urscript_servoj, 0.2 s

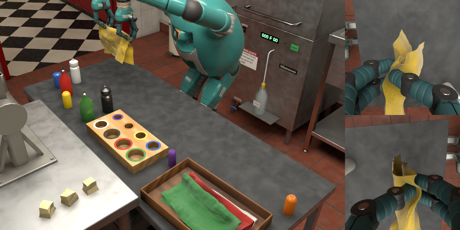R joints 140 50 -79 68 -69 106 53, 569 -108 229, 0 0 -100, -100 3 0, 0, tips 0 8 141, 12 19 146, -12 23 145. L joints 141 48 -81 66 -68 106 50, 573 94 233, 0 0 -100, 100 -3 0, 0, tips 0 -8 138, 12 -17 145, -12 -16 145. Torso joints 362. Base. Camera 1411 1404 902, -53 -62 -57, -76 64 0
servoj([2.4362, 0.8811, -1.3829, 1.1939, -1.2062, 1.8526, 0.9259]) # right
rq_move(255) # right
set_thumb([0.000, 0.008, 0.141]) # right
set_index([0.012, 0.019, 0.146]) # right
set_middle([-0.012, 0.023, 0.145]) # right
servoj([2.4603, 0.8390, -1.4060, 1.1466, -1.1943, 1.8447, 0.8653]) # left
rq_move(255) # left
set_thumb([0.000, -0.008, 0.138]) # left
set_index([0.012, -0.017, 0.145]) # left
set_middle([-0.012, -0.016, 0.145]) # left
set_torso([0.362])
set_base([0.000, 0.000, 0.0000])

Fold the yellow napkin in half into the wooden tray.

servoj([2.4361, 0.8773, -1.3837, 1.1890, -1.2072, 1.8535, 0.9242]) # right
set_thumb([0.000, 0.025, 0.127]) # right
set_index([0.012, -0.005, 0.136]) # right
set_middle([-0.012, 0.010, 0.140]) # right
servoj([2.4587, 0.8408, -1.4057, 1.1452, -1.1943, 1.8443, 0.8621]) # left
set_thumb([0.000, -0.021, 0.129]) # left
set_index([0.012, 0.002, 0.137]) # left
set_middle([-0.012, 0.004, 0.136]) # left
set_base([0.002, 0.007, 0.0000])
